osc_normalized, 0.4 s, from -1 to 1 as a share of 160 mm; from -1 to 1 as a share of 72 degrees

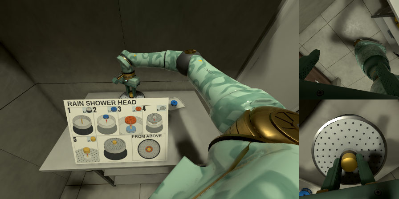R 588 -302 139, -1 0 -100, 93 36 -1, 29. L 344 386 351, 0 0 -100, 0 -100 0, 110. Base. Head -41 42. Camera 135 -55 545, 56 -49 -67, -66 -75 0

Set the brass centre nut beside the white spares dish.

[0.003, -0.002, 0.007, 0.001, 0.001, 0.622, 0.72, 0.000, 0.000, 0.000, 0.000, 0.000, 0.000, -1.00, 0.000, 0.000, 0.000, 0.000, 0.000]
